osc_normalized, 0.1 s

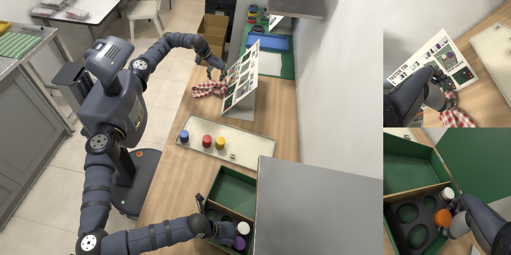R 562 -408 63, 2 -7 -100, 97 23 0, 28, tips 16 17 125, 15 75 126, 6 45 62, -10 43 56, -22 42 51. L 450 329 205, 0 0 -100, -100 0 0, 40, tips 15 -19 124, 21 -74 125, 4 -75 125, -12 -75 122, -28 -77 109. Base. Camera 470 -594 1002, -10 58 -81, 99 16 0

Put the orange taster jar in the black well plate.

[0.000, 0.000, 0.000, 0.000, 0.000, 0.000, 0.39, 0.006, -0.013, 0.000, -0.001, 0.014, 0.000, 0.000, 0.000, 0.000, 0.000, 0.000, 0.000, 0.000, 0.000, 0.000, 0.000, 0.000, 0.000, 0.000, 0.000, 0.000, 0.16, 0.000, 0.000, 0.000, 0.000, 0.000, 0.000, 0.000, 0.000, 0.000, 0.000, 0.000, 0.000, 0.000, 0.000, 0.000, 0.000, 0.000, 0.000]
